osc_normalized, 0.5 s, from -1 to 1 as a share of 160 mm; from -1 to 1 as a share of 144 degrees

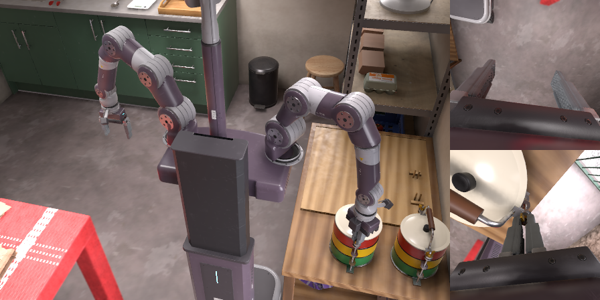R -81 -471 198, 0 0 -100, -66 -75 0, 10. L 172 528 267, 0 0 -100, 0 100 0, 94. Base. Camera -1029 -344 1396, 71 24 -67, 28 -96 -5

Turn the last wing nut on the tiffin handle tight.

[0.001, -0.004, 0.046, -0.001, -0.001, -0.345, 0.79, 0.000, 0.000, 0.000, 0.000, 0.000, 0.000, -1.00, 0.000, 0.000, 0.000]
